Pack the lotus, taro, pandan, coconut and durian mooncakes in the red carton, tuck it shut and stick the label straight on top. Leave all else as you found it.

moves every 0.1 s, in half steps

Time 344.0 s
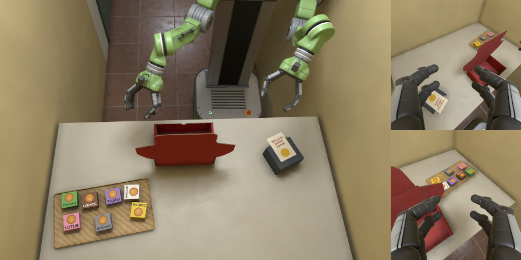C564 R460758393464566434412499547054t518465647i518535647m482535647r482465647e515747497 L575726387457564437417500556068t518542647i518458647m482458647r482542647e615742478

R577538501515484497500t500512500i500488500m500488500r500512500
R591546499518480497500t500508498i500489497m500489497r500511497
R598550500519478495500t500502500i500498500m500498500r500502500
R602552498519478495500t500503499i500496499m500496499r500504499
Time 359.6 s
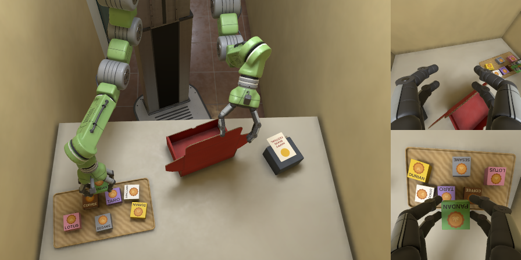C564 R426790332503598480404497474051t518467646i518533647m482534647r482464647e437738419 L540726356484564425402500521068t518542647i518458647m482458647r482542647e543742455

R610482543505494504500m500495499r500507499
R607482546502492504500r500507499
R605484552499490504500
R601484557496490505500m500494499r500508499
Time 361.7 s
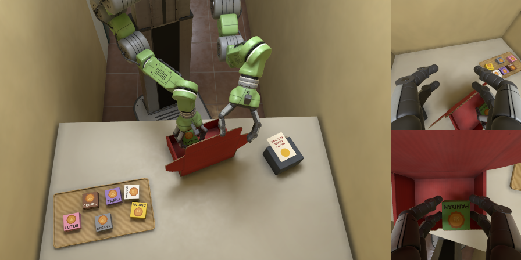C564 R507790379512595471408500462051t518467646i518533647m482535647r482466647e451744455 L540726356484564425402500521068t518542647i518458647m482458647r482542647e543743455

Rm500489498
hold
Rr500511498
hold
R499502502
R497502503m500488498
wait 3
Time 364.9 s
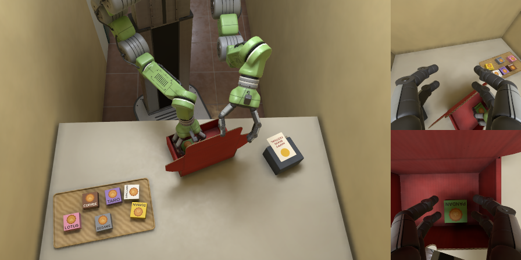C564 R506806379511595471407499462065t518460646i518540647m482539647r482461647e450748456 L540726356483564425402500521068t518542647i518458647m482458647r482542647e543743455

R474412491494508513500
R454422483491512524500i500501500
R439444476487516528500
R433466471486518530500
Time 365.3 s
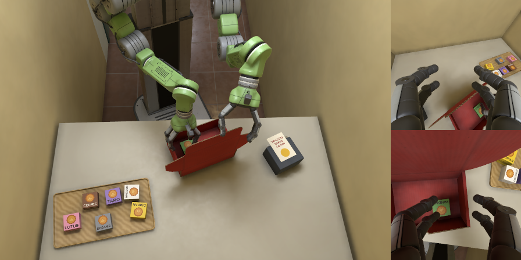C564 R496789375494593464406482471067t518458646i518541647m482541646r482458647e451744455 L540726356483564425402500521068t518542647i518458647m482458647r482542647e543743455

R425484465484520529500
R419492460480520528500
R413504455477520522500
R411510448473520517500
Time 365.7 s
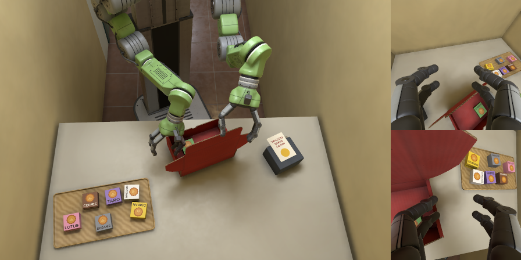C564 R479788366473585454407464488068t518458646i518542647m482541646r482458647e450744455 L540726356483564425402500521068t518542647i518458647m482458647r482542647e543743455

R412514441471518510500
R413518436472516503500
R415520430470512496500
R423520424469510490500
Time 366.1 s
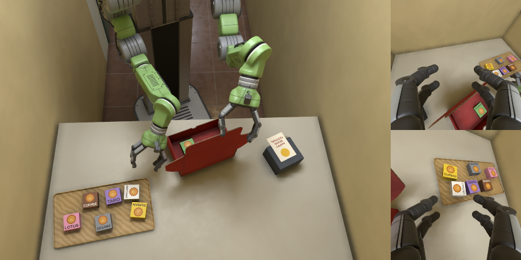C564 R461790352467575442407463506068t518458646i518542647m482541646r482458647e448749457 L540726356483564425402500521068t518542647i518458647m482458647r482542647e543743455

R433520417470506483500
R444520413469502478500
R465516410473498473500
R488510407478496469500
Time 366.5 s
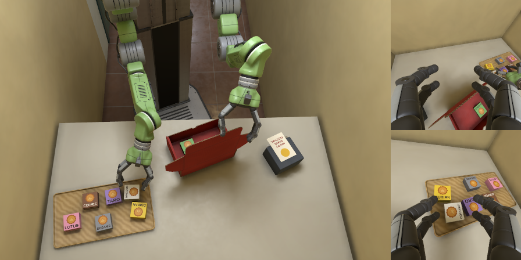C564 R452793333477568430403480512068t518458646i518542647m482541646r482458647e448752453 L540726356484564425402500521068t518542647i518458647m482458647r482542647e543743455

R508506414484492469500
R519506426490490471500
R522510448494492479500
R518514468496494486500
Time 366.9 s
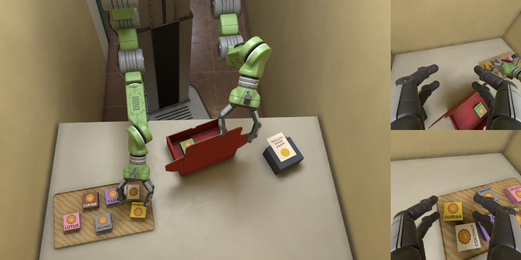C564 R456795319492566425400498508068t518458646i518542647m482541646r482458647e449752443 L540726356484564425402500521068t518542647i518458647m482458647r482542647e543743455

R510512488498496493500
R505504497
R502500501
hold
hold
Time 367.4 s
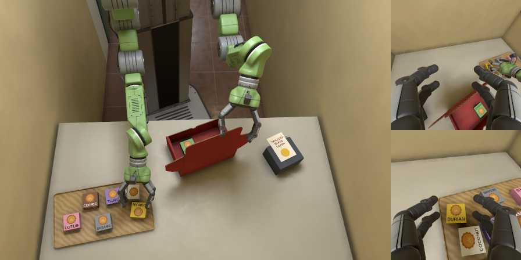C564 R457796318495566425400500507068t518458646i518542647m482541646r482458647e449752442 L540726356484564425402500521068t518542647i518458647m482458647r482542647e543743455

R501514496
R499528489
R500542484
R500546484t500503500i500497500m500497500r500503500
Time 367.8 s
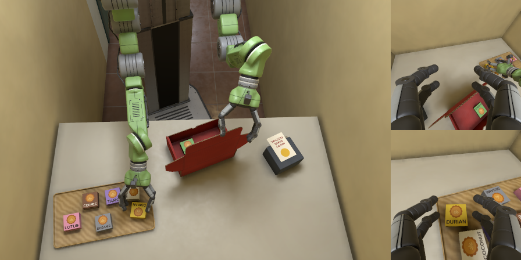C564 R457802316495566425400500507068t518458646i518542647m482541646r482458647e449753439 L540726356484564425402500521068t518542647i518458647m482458647r482542647e543743455

R499546489t500505500i500495500m500495500r500505500
R498542493
R500536497t500505500i500495500m500495500r500505500
R501530498t500501500i500498500m500498500r500502500
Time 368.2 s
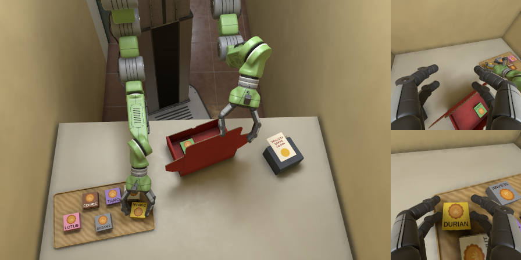C564 R457810314494566425400500507057t518464646i518536647m482536646r482463647e450754436 L540726356484564425402500521068t518542647i518458647m482458647r482542647e543743455

R500518500t500505500i500493499m500493499r500507499
R500510500t500508499i500488498m500488498r500512498
Rt500509498i500486497m500486497r500514497
R499504502t500499500i500502500m500499500r500502500
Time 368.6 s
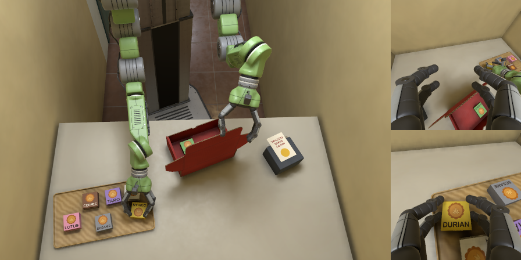C564 R457812313495565425400500507037t518472645i518525645m482534646r482465646e450754435 L540726356484564425402500521068t518542647i518458647m482458647r482542647e543743455

Ri500507502m500499501
R500502503
R500486503i500504501
R500462503m500497500r500504500
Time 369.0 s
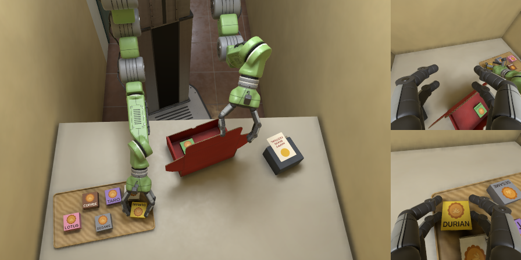C564 R457810314494566425400500507051t518467646i518533647m482536647r482464646e450754435 L540726356484564425402500521068t518542647i518458647m482458647r482542647e543743455

R505432504500500500500m500496500
R510414510502500501500
R516398518503500503500m500495499r500504500
R523392526507500504500r500505500
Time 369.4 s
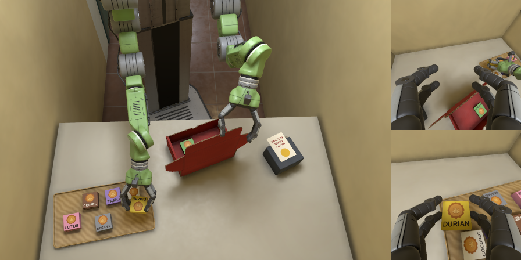C564 R459792316494567426400498507051t518467646i518533647m482535647r482464647e450751438 L540726356484564425402500521068t518542647i518458647m482458647r482542647e543743455

R529392534509500505500m500495499
R532394539509500505500r500506500
R535398546508500506500m500495499
R537400553508498506500m500494499r500506499
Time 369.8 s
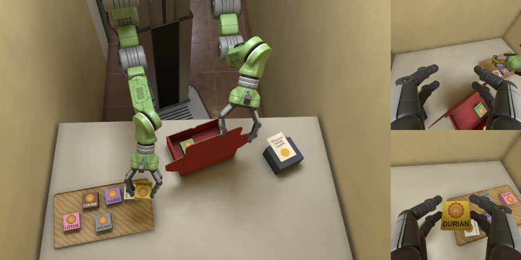C564 R465771324491570430400494506051t518467646i518534647m482535647r482465647e451746441 L540726356484564425402500521068t518542647i518458647m482458647r482542647e543743455

R538410564508496506500r500506499
R537418574506494508500r500507499e504480524
R539434586504492508500e498488537
R540452597502490507500m500493499r500507498e491494552
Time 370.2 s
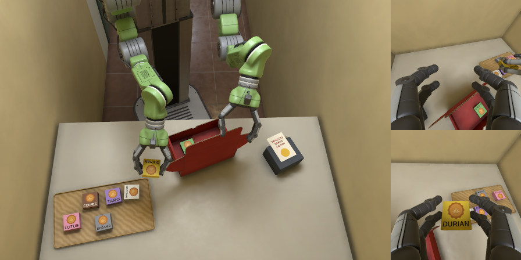C564 R473756340491572431401489501051t518467646i518534647m482535647r482465647e452742447 L540726356483564425402500521068t518542647i518458647m482458647r482542647e543742455

R542480604499486504500e477500569
R545506604497482503500r500508498e465508577
R549536595496478499500e461516574 Le500498497
R558558581495476496500m500492499
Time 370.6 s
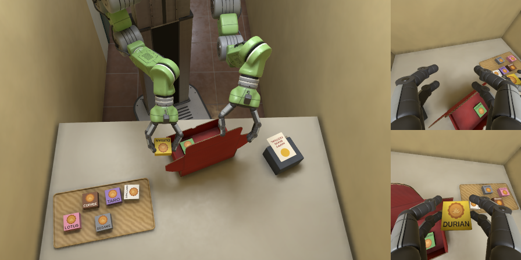C564 R483758360500570429401488488051t518467646i518534647m482535647r482465647e445743462 L540726356483564425402500521068t518542647i518458647m482458647r482542647e543742455

R563574562496478492500
R567582547498478490500
R571588537498478490500r500508499
R571590527499478489500m500491499r500509499
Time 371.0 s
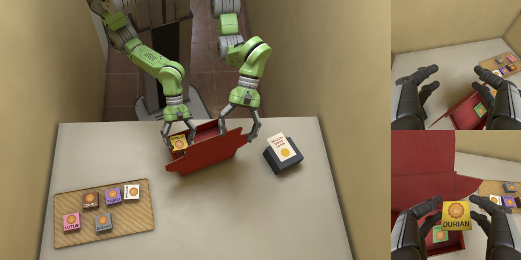C564 R498774368514568428404493474051t518467646i518534647m482535647r482465647e439747469 L540726356484564425402500521068t518542647i518458647m482458647r482542647e543742455

R567584519497480487500
R558574514499482489500m500491498
R545556508499486492500
R530540504499490494500m500490498
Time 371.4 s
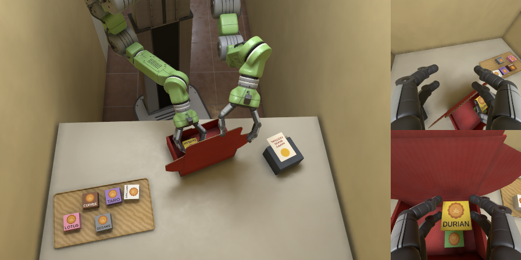C564 R509787370526566430407499464051t518467646i518534647m482535647r482465647e438751469 L540726356484564425402500521068t518542647i518458647m482458647r482542647e543742455

R516520503r500510498
R506508502500498497500
hold
Rm500490498
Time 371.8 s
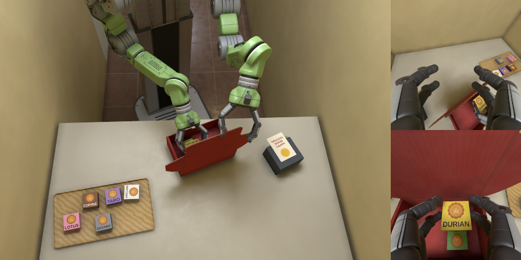C564 R510789371529566430407500462051t518467646i518534647m482535646r482465647e438752469 L540726356484564425402500521068t518542647i518458647m482458647r482542647e543742455

Rr500510498
Rr500511498
R499504502m500489498
R501516496
R504532488
R507548485
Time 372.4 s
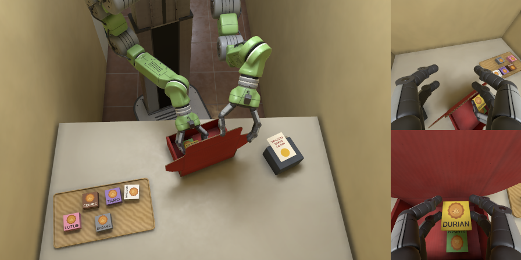C564 R511792369528566430407500462051t518467646i518534647m482535646r482465647e439753468 L540726356484564425402500521068t518542647i518458647m482458647r482542647e543742455

R508556484
R504556488500498500500m500488498r500512498
R502550494
R500548500
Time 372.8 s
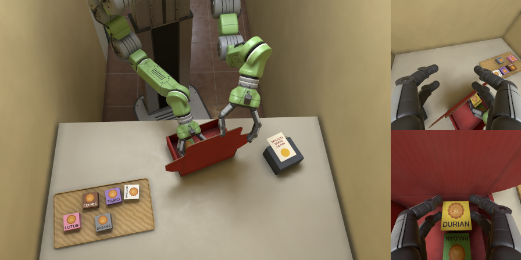C564 R512802366529566430408500462051t518467646i518534647m482535646r482465647e441755466 L540726356484564425402500521068t518542647i518458647m482458647r482542647e543742455

R500546503t500497501i500503500m500491499r500509499
R499544504t500494500i500506500m500495499r500505499
R500534503m500496499r500504499
R499522502m500496499r500504499
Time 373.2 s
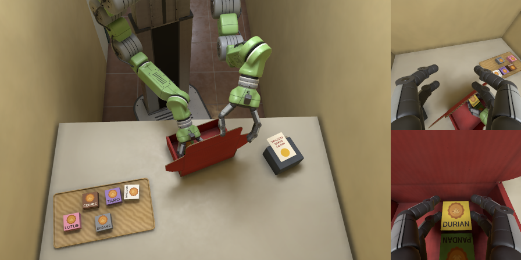C564 R512812367529566430408500462060t518462646i518538647m482535646r482465647e442757465 L540726356484564425402500521068t518542647i518458647m482458647r482542647e543742455

Rt500499500m500497499r500503499
Rm500498500r500502499
hold
Rm500499500r500501500
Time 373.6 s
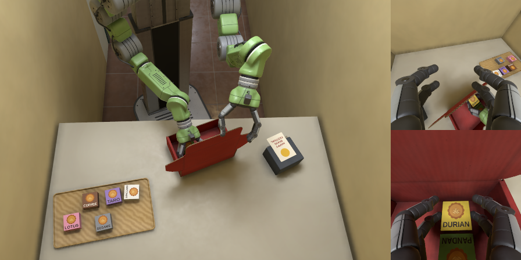C564 R512812367529566430408500461063t518461646i518539647m482536646r482464646e442757465 L540726356484564425402500521068t518542647i518458647m482458647r482542647e543742455

Rm500499500r500501500
R499500502m500501500r500499500
R499496502
R499490502m500502500r500499500
R502474501m500502500r500498500
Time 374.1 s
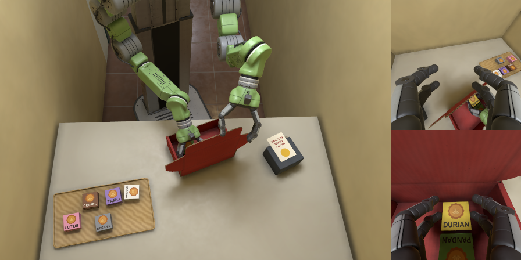C564 R512811367529566430408500461063t518461646i518539647m482537646r482463646e442757466 L540726356484564425402500521068t518542647i518458647m482458647r482542647e543742455

R500454503t500498500i500502500m500504500r500496501
R502428507504498501500t500497500i500503500m500505500r500495501
R504416514510494503500m500504500
R507426523519486505500r500498500
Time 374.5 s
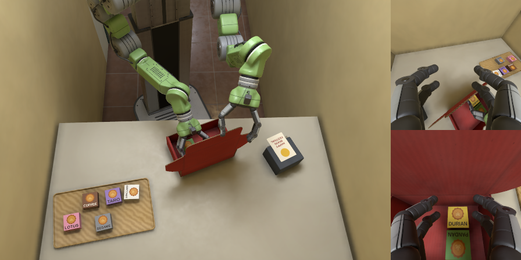C564 R512798368530568433408501460067t518458646i518541647m482541646r482459647e441754466 L540726356483564425402500521068t518542647i518458647m482458647r482542647e543742455

R507450532528480507500
R508474535532478508500
R506486533531476510500
R500498531529476508500
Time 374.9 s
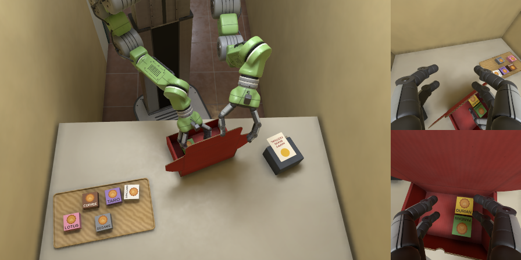C564 R514791376534582455416505446068t518458646i518542647m482542646r482458647e444750464 L540726356484564425402500521068t518542647i518458647m482458647r482542647e543742455

R496502527529474508500
R489504522529474508500
R483502517529472508500
R473500511526472509500
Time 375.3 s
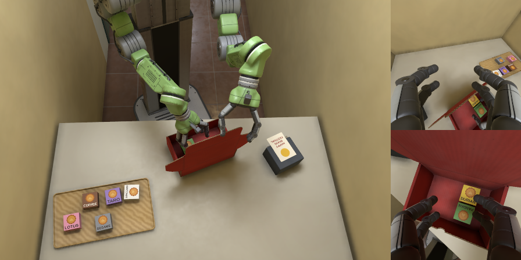C564 R512792380536590476426512434068t518458646i518542647m482542646r482458647e447747459 L540726356484564425402500521068t518542647i518458647m482458647r482542647e543742455

R462496502524470509500
R445490491521468506500
R431484480516466505500
R417480466512464504500
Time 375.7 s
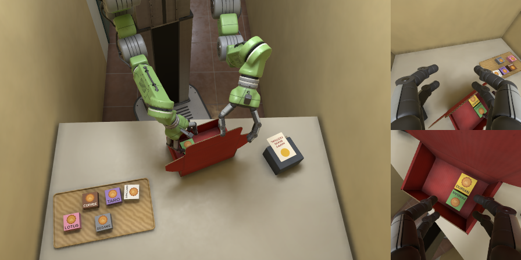C564 R500789379534594499444520420068t518458646i518542647m482542646r482458647e450743451 L540726356484564425402500521068t518542647i518458647m482458647r482542647e543742455

R407476453506464505500
R403478442502466501500
R404482437496468499500
R407488434493470496500
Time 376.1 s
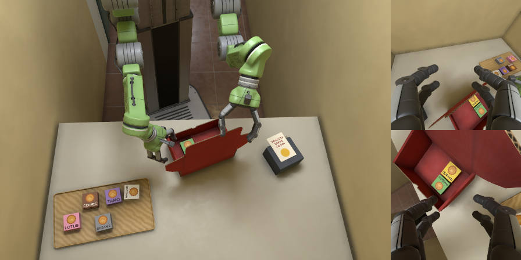C564 R480785367534594508465520409068t518458646i518542647m482542646r482458647e449738439 L540726356483564425402500521068t518542647i518458647m482458647r482542647e543742455

R409492431491472495500
R413502426488474493500
R417510422484474492500
R422522418482474490500
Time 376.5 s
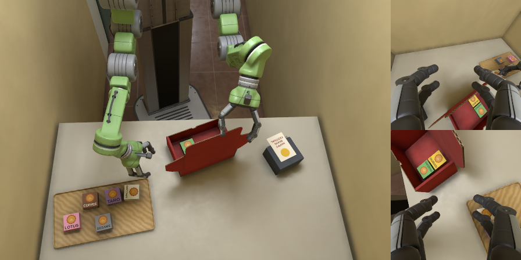C564 R464785353538592507482515403068t518458646i518542647m482542646r482458647e444736425 L540726356484564425402500521068t518542647i518458647m482458647r482542647e543742455

R429528416482474488500
R441536424482476488500
R451540434482480488500
R468538453485488493500
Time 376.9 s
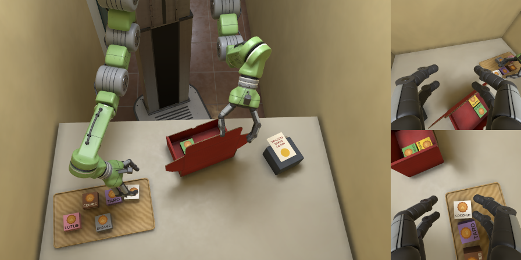C564 R450792336546589504502503400068t518458646i518542647m482542646r482458647e437736411 L540726356484564425402500521068t518542647i518458647m482458647r482542647e543742455

R483530470490494497500
R494520488
R500508497497500500500
hold
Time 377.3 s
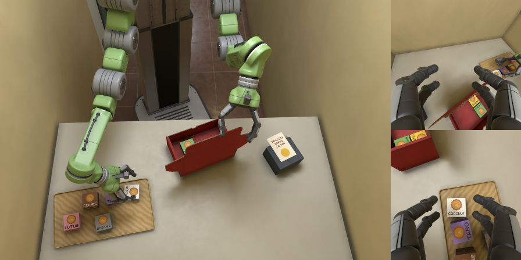C564 R449795333547588502504501400068t518458646i518542647m482542646r482458647e435736407 L540726356484564425402500521068t518542647i518458647m482458647r482542647e543742455

hold
hold
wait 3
R503500503
hold
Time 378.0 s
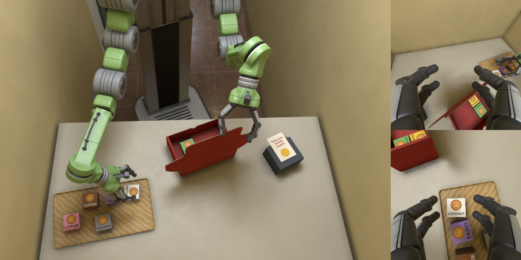C564 R449795333547588502504500400068t518458646i518542647m482542646r482458647e435736407 L540726356484564425402500521068t518542647i518458647m482458647r482542647e543742455

hold
hold
R505516504
R507534504
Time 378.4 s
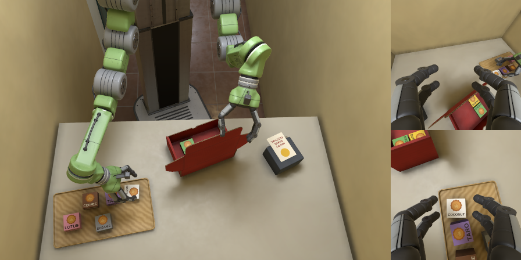C564 R450797333547588502504500400068t518458646i518542647m482542646r482458647e435737407 L540726356484564425402500521068t518542647i518458647m482458647r482542647e543742455

R510548503
R512550502t500503500i500497500m500497500r500503500
R510550503t500505500i500495500m500495500r500505500
R506544502t500505500
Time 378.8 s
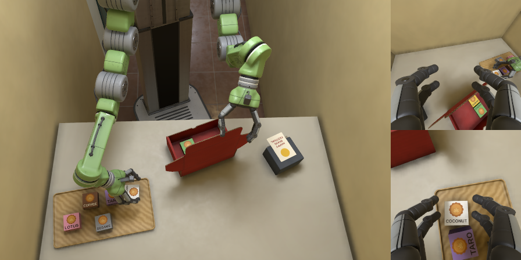C564 R452806333547588502504501400064t518460646i518540647m482540646r482460647e436739407 L540726356484564425402500521068t518542647i518458647m482458647r482542647e543742455

R503538503t500505500i500495500m500495500r500505500
R503532503t500501500i500499500m500499500r500501500
R502520504t500504499i500493499m500493499r500507499
R500510503t500508499i500488498m500488498r500512498
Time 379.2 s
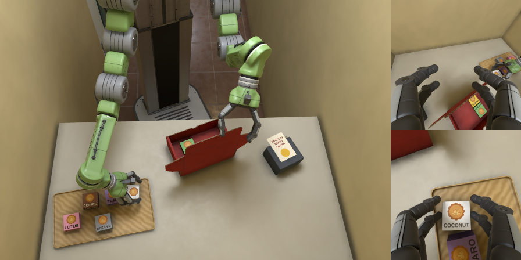C564 R452813333547588502504500400053t518465646i518534646m482536646r482465647e436741406 L540726356484564425402500521068t518542647i518458647m482458647r482542647e543742455

R500504503t500510498i500486497m500485497r500515497
R502504501t500507499i500490498m500487498
Rt500496501i500507501m500499500r500501500
R500502503i500510502m500499501
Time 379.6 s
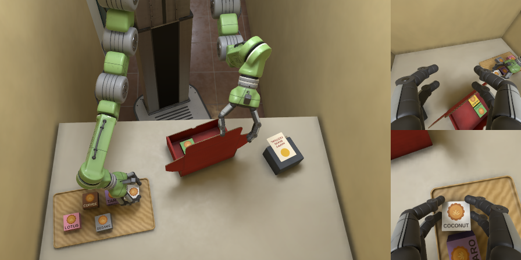C564 R452813333547588502504500400041t518470646i518527645m482535646r482465646e436741406 L540726356484564425402500521068t518542647i518458647m482458647r482542647e543742455

R500486503e501506506 Le501496498
R502464504i500504501m500497501r500503501e503504513
R507440516499504502500r500503500e509508530
R516430534499508507500m500496500r500504500
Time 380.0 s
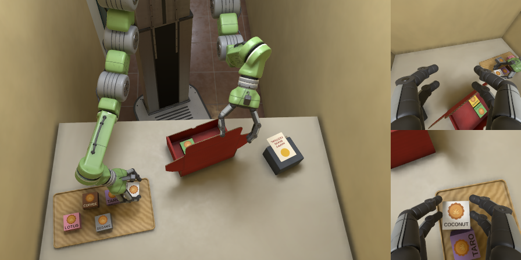C564 R453806334546589501503500400051t518467646i518534647m482536647r482464647e437742409 L540726356484564425402500521068t518542647i518458647m482458647r482542647e543742455

R533452563499518514500
R551478583498528519500m500495499
R560490588499534517500r500505499
R565484576500536516500
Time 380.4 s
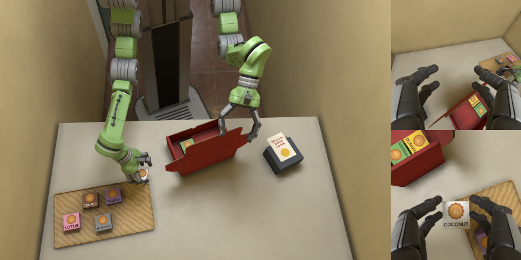C564 R463799350534594491482497402051t518467646i518534647m482535647r482465647e444749430 L540726356484564425402500521068t518542647i518458647m482458647r482542647e543742456

R566474564500536513500m500495499
R568466556497536510500m500494499r500506499
R570460550496536507500
R573458547496538505500
